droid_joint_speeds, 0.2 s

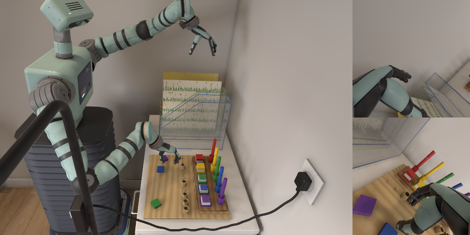R joints 28 40 -36 117 45 -98 84, 472 -181 61, 5 0 -100, 100 -3 5, 42, tips 13 12 104, 20 66 106, 6 67 105. L joints 113 31 -55 59 106 -117 87, 601 36 490, 0 0 -100, -100 0 0, 81, tips 13 10 103, 18 -89 104, 3 -90 105. Torso joints 273. Camera 444 -965 799, 5 84 -54, 100 -3 5

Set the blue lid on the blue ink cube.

[-0.33, 0.20, -0.05, 0.38, -0.14, 0.04, 0.10, 0.48, 0.000, 0.000, 0.000, 0.000, 0.000, 0.000, 0.000, 0.000, 0.000, 0.01, -0.01, 0.00, -0.02, 0.00, 0.00, -0.01, 0.00, 0.000, 0.000, 0.000, 0.000, 0.000, 0.000, 0.000, 0.000, 0.000, -0.004]
